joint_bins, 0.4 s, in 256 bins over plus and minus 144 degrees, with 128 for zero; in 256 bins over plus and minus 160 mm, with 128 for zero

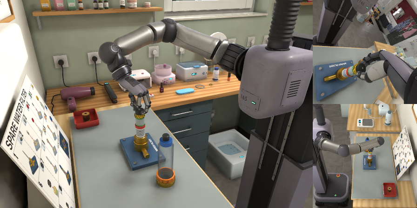R joints 119 43 58 84 -31 -85 -97, 463 -127 187, 1 -1 -100, -58 81 -1, 22, tips 13 22 104, 20 57 105, 5 58 105, -8 34 52. Torso joints 791. Base. Camera 652 501 533, -33 -83 -45, -93 37 -1

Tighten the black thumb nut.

146 134 112 147 115 156 173 21 128 134 126 128 125 127 128 126 127 128 128 126 128 128 128 128
